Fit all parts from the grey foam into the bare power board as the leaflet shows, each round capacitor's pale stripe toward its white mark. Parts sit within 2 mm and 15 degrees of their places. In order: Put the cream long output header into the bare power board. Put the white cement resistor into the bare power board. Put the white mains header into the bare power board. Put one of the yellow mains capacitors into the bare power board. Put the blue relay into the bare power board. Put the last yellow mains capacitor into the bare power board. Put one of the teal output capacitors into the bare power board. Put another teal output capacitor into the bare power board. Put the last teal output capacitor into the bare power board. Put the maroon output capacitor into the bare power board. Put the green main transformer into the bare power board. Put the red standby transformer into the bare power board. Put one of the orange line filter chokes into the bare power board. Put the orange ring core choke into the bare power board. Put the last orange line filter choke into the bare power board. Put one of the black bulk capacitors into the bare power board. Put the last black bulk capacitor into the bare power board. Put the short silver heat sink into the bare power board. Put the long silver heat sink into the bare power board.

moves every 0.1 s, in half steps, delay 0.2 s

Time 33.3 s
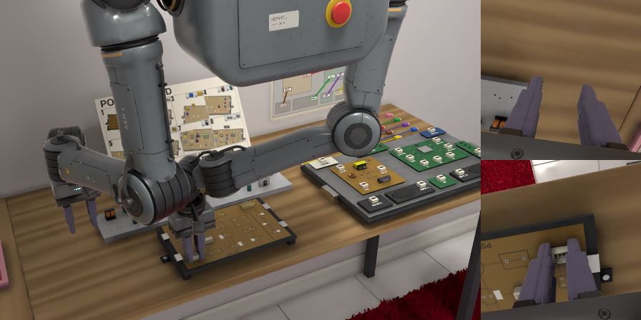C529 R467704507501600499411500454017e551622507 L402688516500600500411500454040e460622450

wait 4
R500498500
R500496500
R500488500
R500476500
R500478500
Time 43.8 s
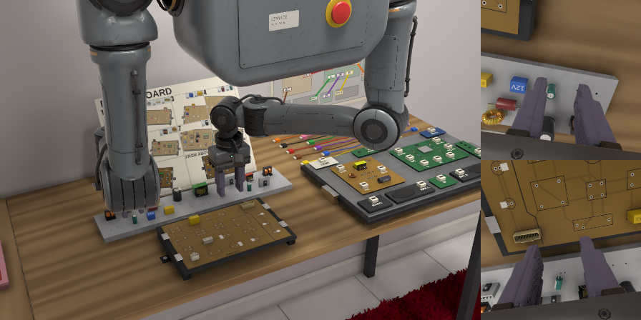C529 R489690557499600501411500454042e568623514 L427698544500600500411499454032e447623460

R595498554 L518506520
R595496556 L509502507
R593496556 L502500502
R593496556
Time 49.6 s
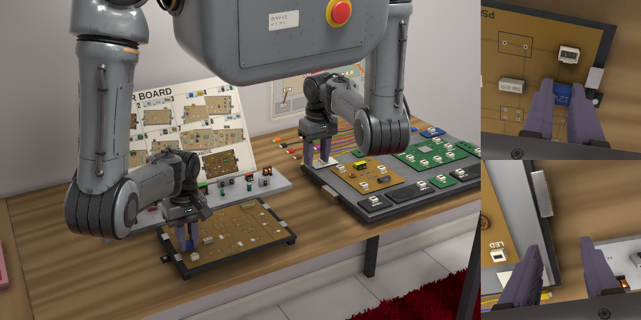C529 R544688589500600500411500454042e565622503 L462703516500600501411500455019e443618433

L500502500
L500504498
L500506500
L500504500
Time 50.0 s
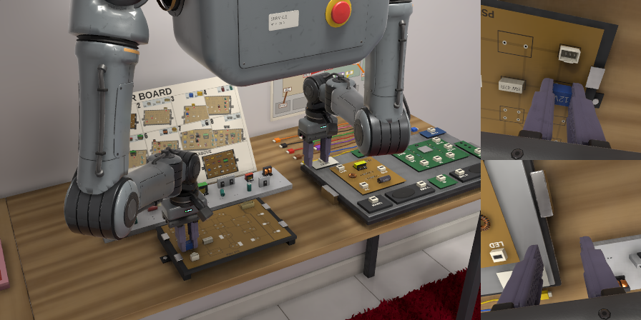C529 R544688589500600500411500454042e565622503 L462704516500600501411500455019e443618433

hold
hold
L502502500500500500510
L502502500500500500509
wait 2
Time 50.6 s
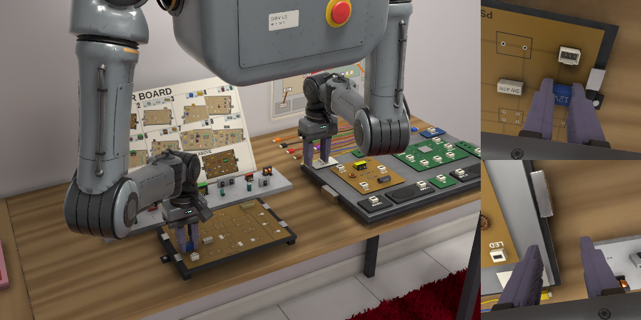C529 R544688589500600500411500454042e565622503 L462704516500600501411500455019e443618433

hold
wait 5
L500498500
L500494500
L498488500
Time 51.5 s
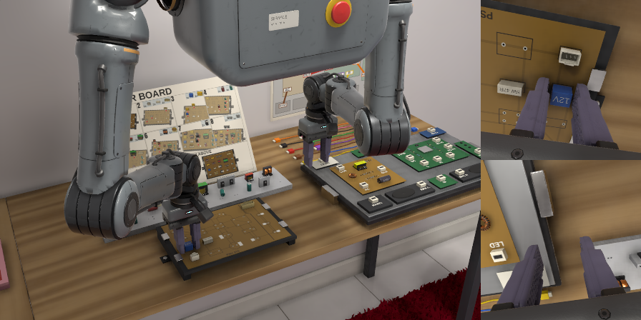C529 R544688589500600500411500454042e565622503 L462704516500600501411500455028e443618433

L498478500
L494472517500500500510
L481472546
L470480574
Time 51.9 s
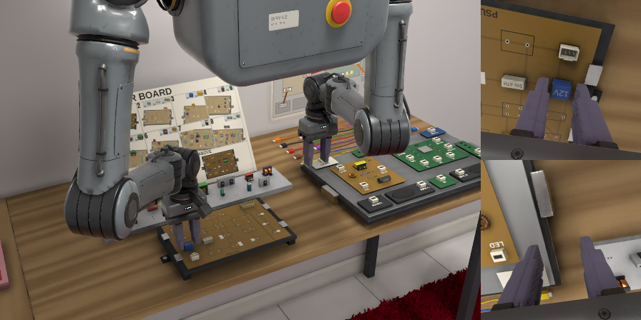C529 R544688589500600500411500454042e565622503 L462701517500600501411500455028e443618432

L464492591
L462498597
L461498599
L462500597
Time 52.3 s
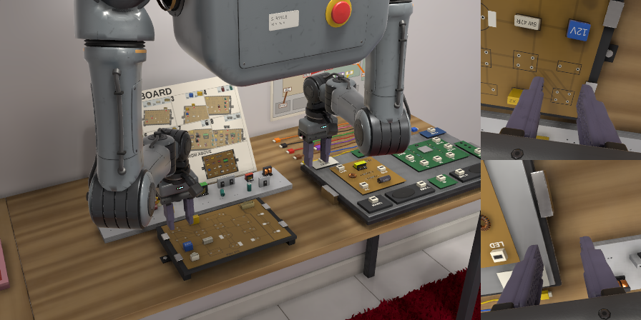C529 R544688589500600500411500454042e565622503 L454697536500600501411500455038e449622448

L462500593498498500500
L470506574
L481516548
L490518521
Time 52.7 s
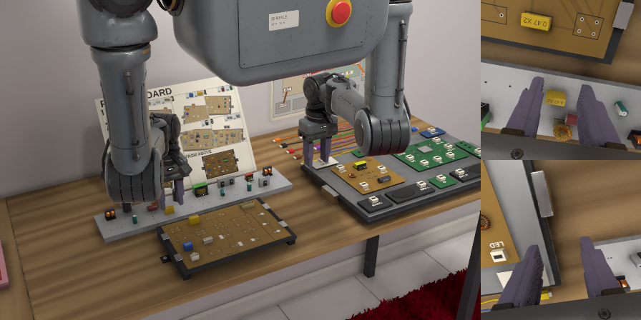C529 R544688590500600500411500454042e565622503 L447698556500600500411500454038e449622468

hold
hold
L500500500
hold
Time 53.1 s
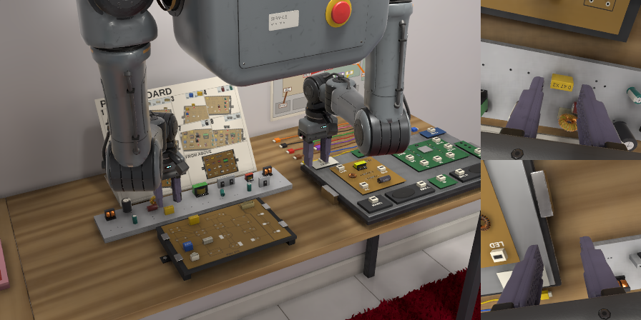C529 R544688589500600500411500454042e565622503 L445700559500600500411500454038e448622472

L500512500
L498530498
L498538496500502500500
L500530498
L500516500
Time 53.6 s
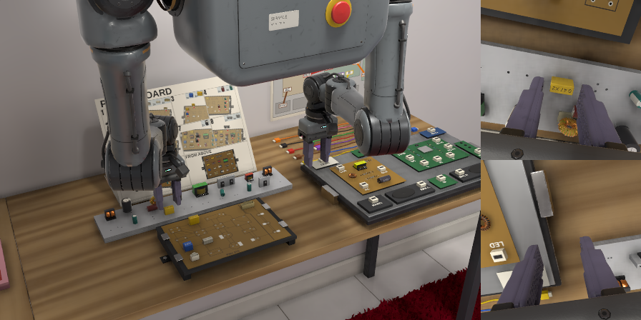C529 R544688589500600500411500454042e565622503 L445703559500600500411500454038e447622473

hold
L500500500
L500500500500500500462
hold
L500500500
hold
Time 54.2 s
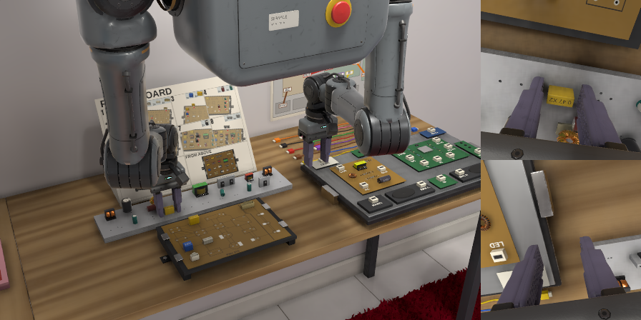C529 R544688589500600500411500454042e565622503 L445708559500600500411500455038e446622474

hold
hold
hold
hold
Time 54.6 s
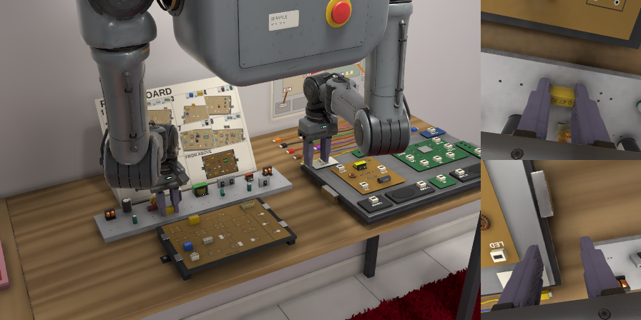C529 R544688589500600500411500454042e565622503 L445708559500600500411500455025e446622474

L500486500
L502472496
L509460473
L520456445
L531472420
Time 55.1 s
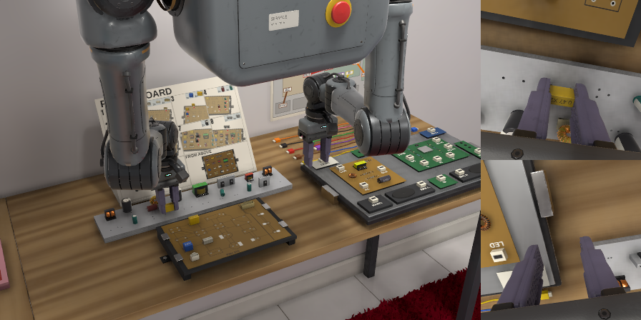C529 R544688590500600500411500454042e565622503 L445703558500600500411500455025e447622470

L536492407
L538500403
L534500410500498500500
L527502431
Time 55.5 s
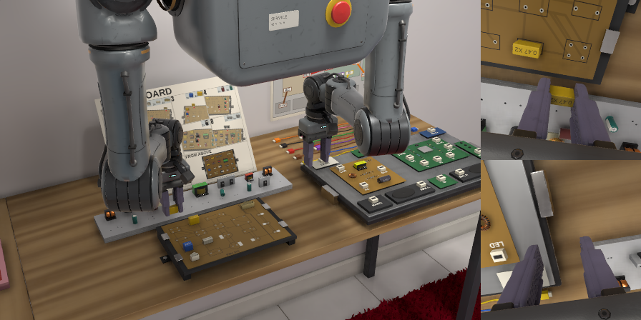C529 R544688589500600500411500454042e565622503 L452698540500600500411500455025e449622450

L517504456e486492463
L508504479
hold
hold
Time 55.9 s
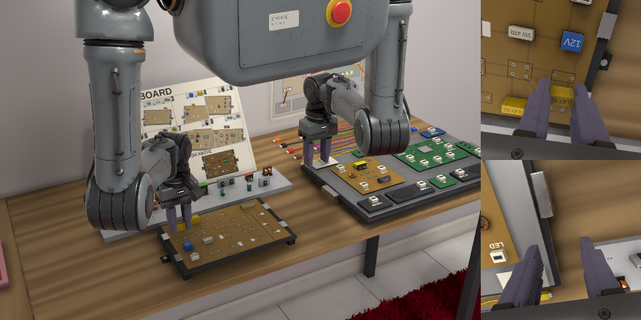C529 R544688589500600500411500454042e565622503 L457699526500600500411500454025e446620440

hold
L500510500
L500518498500502500500
L500516498
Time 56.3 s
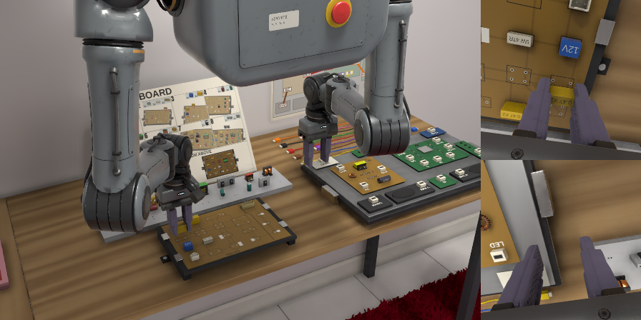C529 R544688589500600500411500454042e565622503 L457699526500600500411500454025e446620440

L500510500
L500508502
L500506500
L500504500
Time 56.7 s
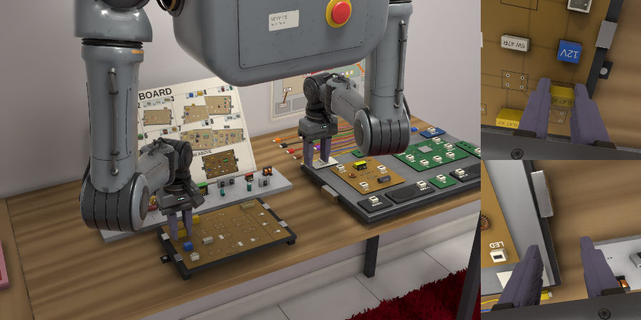C529 R544688589500600500411500454042e565622503 L457702526500600500411500455025e446621441

hold
L502502500
hold
hold
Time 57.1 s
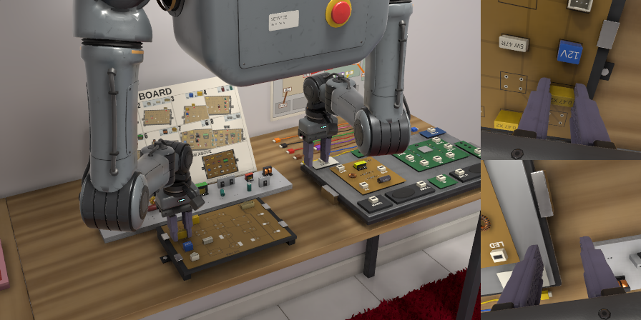C529 R544688589500600500411500454042e565622503 L457703526500600500411500455025e445621441

L498500500
L500500502
L502502502
L502502500
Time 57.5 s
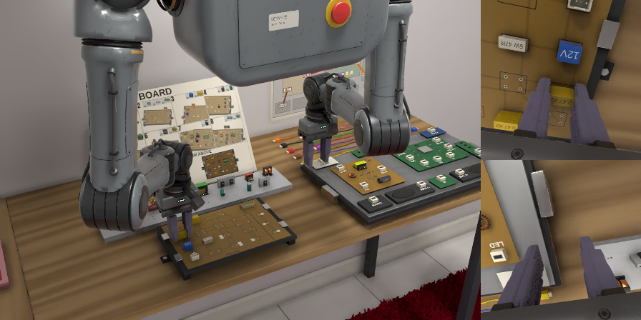C529 R544688589500600500411500454042e565622503 L457703526500600500411500455025e445621441

L502502498
L502504500
L500506500
hold
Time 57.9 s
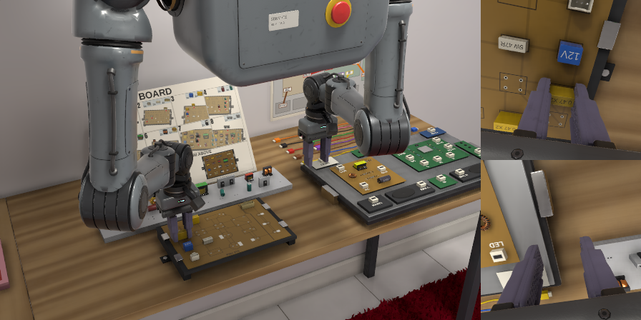C529 R544688589500600500411500454042e565622503 L457704526500600500411500455025e445621441

hold
L502502500500500500510
L502502500500500500509
hold
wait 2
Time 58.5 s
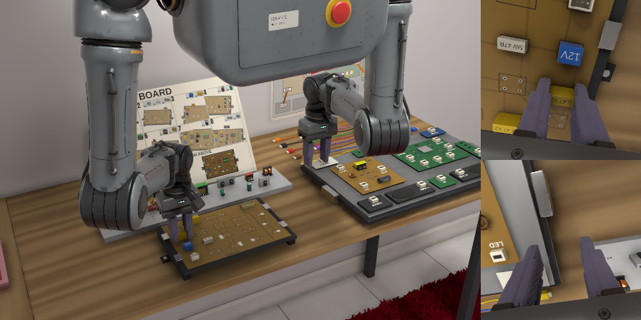C529 R544688589500600500411500454042e565622503 L457704526500600500411500455027e445621441

hold
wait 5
L500496500
R496500500500500500483 L500492500
R478504498 L500484500
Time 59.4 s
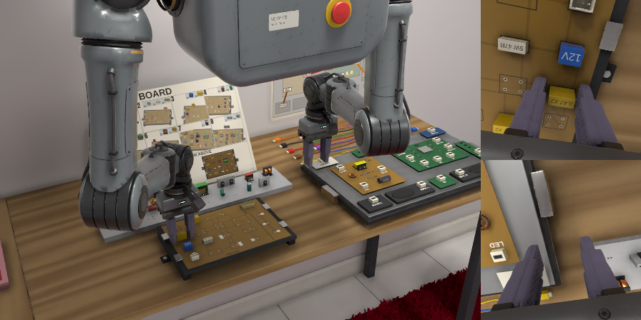C529 R544688589500600500411500454042e565622503 L457704526500600500411500455034e445621441

R455510497 L496472498
R431514496 L477456496
R415514493 L453448493
R409516494 L424462486
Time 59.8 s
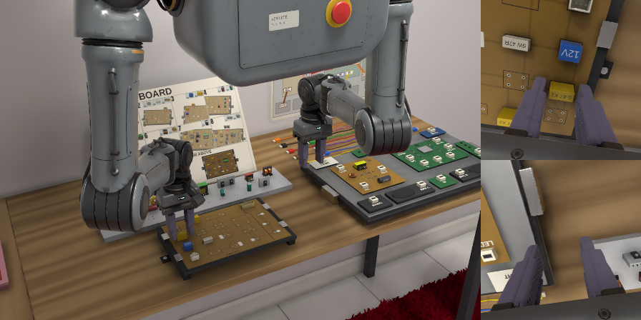C529 R538690589500600500411500454036e567622506 L457699526500600500411500455034e447620439

R409518492 L405482480
R409518494 L397490479
R411516494 L397488481
R415516493 L397488481
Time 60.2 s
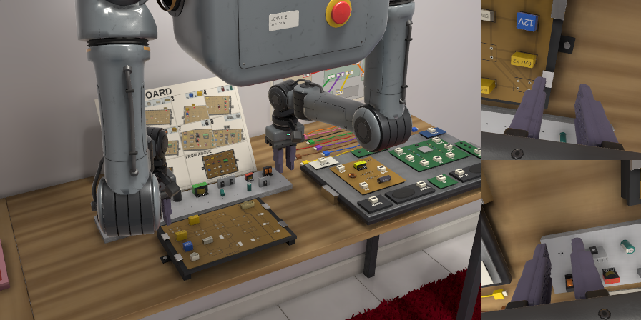C529 R520693588501600500411500454025e566623512 L442692523500600500411500455034e453620436

R427516494 L397490481
R451520495 L401490481
R474524499 L409490482
R492516499 L432494485
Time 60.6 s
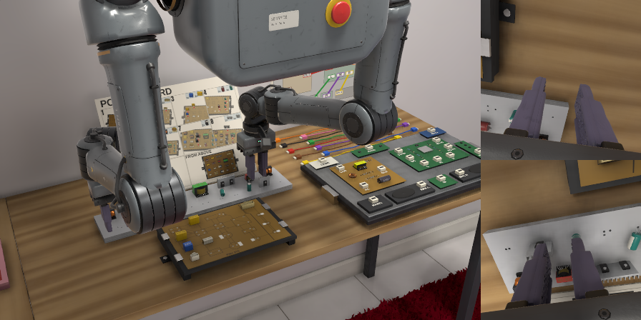C529 R500698587500600500411500454025e560623522 L416690519501600500411501455034e461621445

L453494491500498502500
L477496494
L494500499
hold
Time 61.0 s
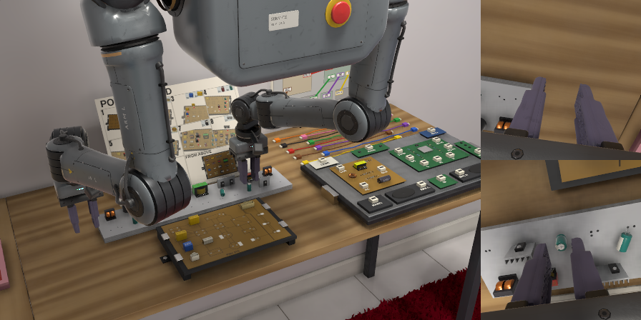C529 R498700587500600500411500454025e559623523 L402688516500600501411500454034e460622450

R500500500
hold
hold
hold
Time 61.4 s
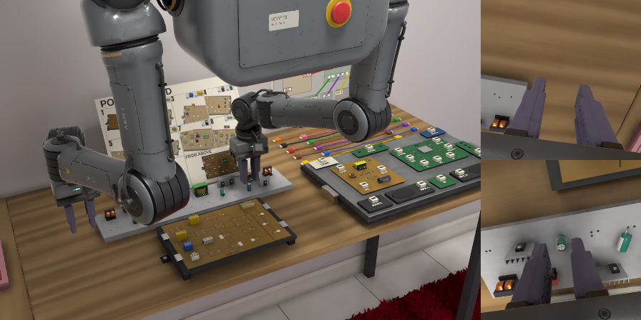C529 R498700586500600500411500454025e559623523 L402688516500600500411500454034e460622450

R500500498
hold
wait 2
R500520500e501498512
R500538500500502500500e500498518
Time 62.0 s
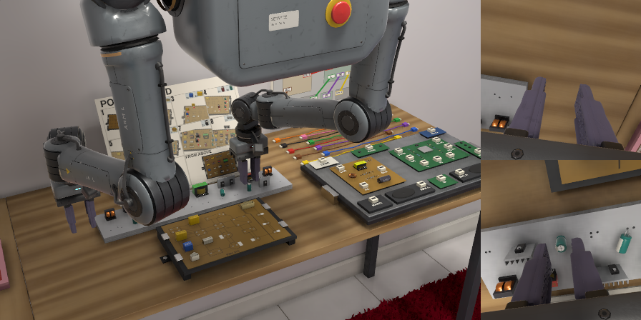C529 R498700586500600500411500454025e559623523 L402688516500600500411500454034e460622450

R500536500
R500524500
R500512500
hold
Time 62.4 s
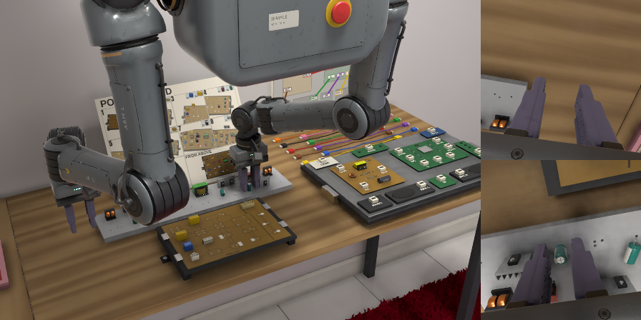C529 R498707586500600500411500455025e558622526 L402688516500600500411500454034e460622450

hold
R500500500500500500475
hold
hold
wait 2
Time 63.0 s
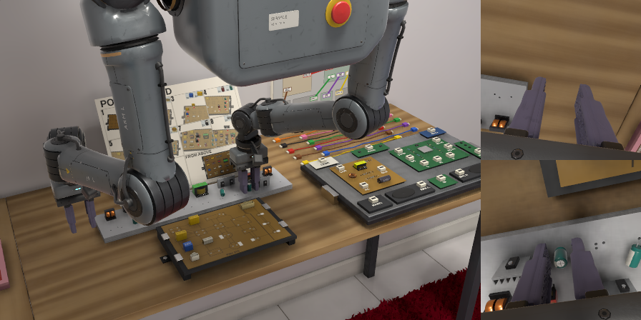C529 R498708586500600500411500455019e558622526 L402688516500600500411500454034e460622450

hold
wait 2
R500486500
R502470496
R504458481
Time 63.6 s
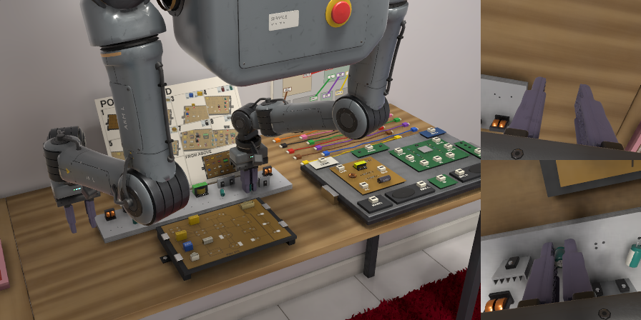C529 R498707586500600500411500455011e559622526 L402688516500600500411500454034e460622450

R508454463
R513466438
R517482422
R518494411
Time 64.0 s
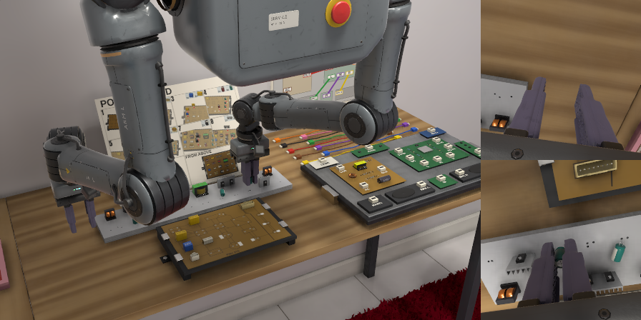C529 R500698578500600500411500455011e564623518 L402688516500600500411500454034e460622450

R518498411500498500500
R517500418
R514504428
R511510451
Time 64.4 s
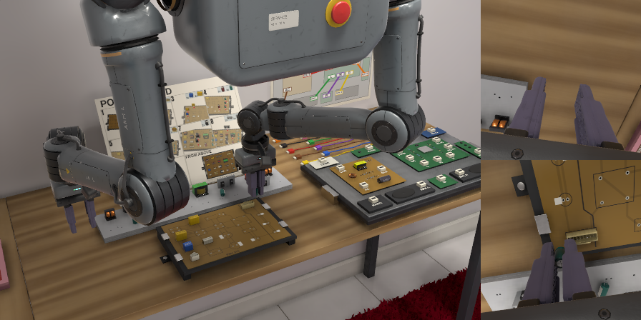C529 R504697559500600501411500455011e576621508 L402688516500600500411500454034e460622450

R505514471
R503510488
hold
hold
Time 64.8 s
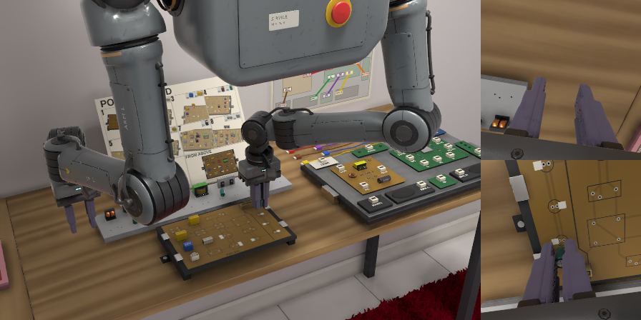C529 R505699551500600500411500454011e580620507 L402688516500600500411500454034e460622450

hold
hold
R500510500
R498518500500502500500
R498516500
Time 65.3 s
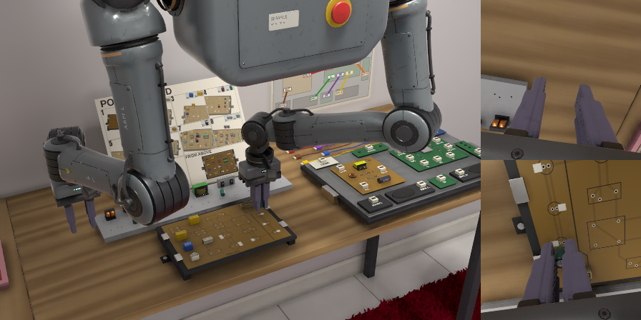C529 R505700551500600500411500454011e580620507 L402688516500600500411500454034e460622450

R500510500
R500506500
R500506500
R500506500
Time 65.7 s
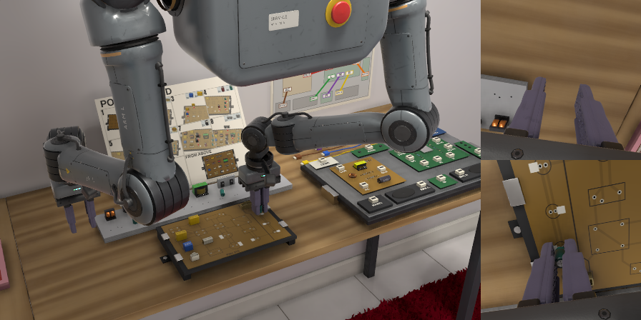C529 R505702551500600500411500455011e579621508 L402688516500600500411500454034e460622450

hold
R500502498
hold
hold
R500500500
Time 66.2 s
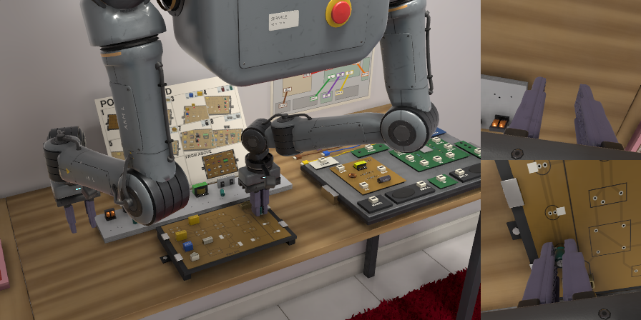C529 R505703551500600500411500455011e579621508 L402688516500600500411500454034e460622450

R500500502
R502500502
R500502500
R500504498
R500504500
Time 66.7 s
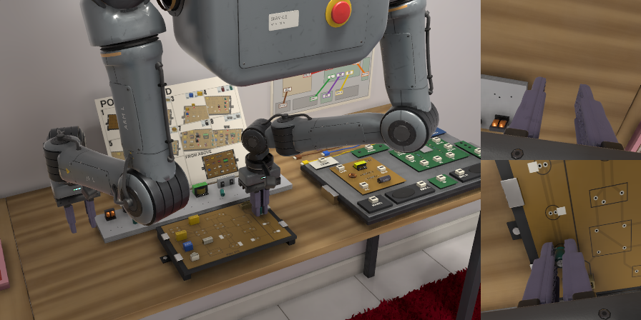C529 R505704551500600500411500455011e579621508 L402688516500600500411500454034e460622450

R500504500
R500504500
hold
hold
